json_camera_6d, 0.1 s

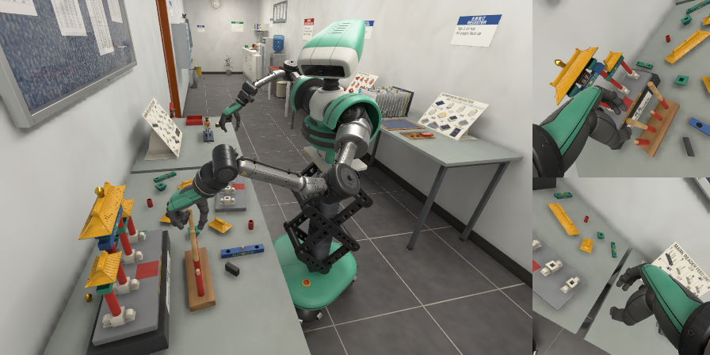R -184 -252 1326, -3 87 49, -95 12 -28, 41, tips 15 19 124, 24 75 125, 6 75 125, -10 40 66, -21 39 59. L -192 119 653, -3 87 49, 98 13 -16, 33, tips 15 -23 124, 24 -71 125, 6 -71 126, -10 -40 66, -21 -39 60. Base. Camera 672, 3 -87 -50
{"right": {"position": [-0.184, -0.252, 1.326], "rotation": [0.299, 0.481, -0.824, -0.954, 0.119, -0.276], "gripper": 0.041, "thumb": [0.015, 0.019, 0.124], "index": [0.024, 0.075, 0.125], "middle": [0.006, 0.075, 0.125], "ring": [-0.010, 0.040, 0.066], "little": [-0.021, 0.039, 0.059]}, "left": {"position": [-0.192, 0.119, 0.653], "rotation": [0.197, -0.478, 0.856, 0.980, 0.126, -0.155], "gripper": 0.033, "thumb": [0.015, -0.023, 0.124], "index": [0.024, -0.071, 0.125], "middle": [0.006, -0.071, 0.126], "ring": [-0.010, -0.040, 0.066], "little": [-0.021, -0.039, 0.060]}, "base": [0.000, 0.000, 0.000]}

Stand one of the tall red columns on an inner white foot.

{"right": {"position": [-0.184, -0.252, 1.327], "rotation": [0.300, 0.482, -0.823, -0.953, 0.120, -0.277], "gripper": 0.041, "thumb": [0.015, 0.018, 0.124], "index": [0.024, 0.074, 0.125], "middle": [0.006, 0.075, 0.125], "ring": [-0.010, 0.040, 0.065], "little": [-0.022, 0.040, 0.059]}, "left": {"position": [-0.192, 0.121, 0.654], "rotation": [0.197, -0.478, 0.856, 0.980, 0.126, -0.155], "gripper": 0.033, "thumb": [0.015, -0.022, 0.124], "index": [0.024, -0.071, 0.125], "middle": [0.006, -0.071, 0.125], "ring": [-0.010, -0.040, 0.066], "little": [-0.021, -0.039, 0.060]}, "base": [0.000, 0.000, 0.000]}
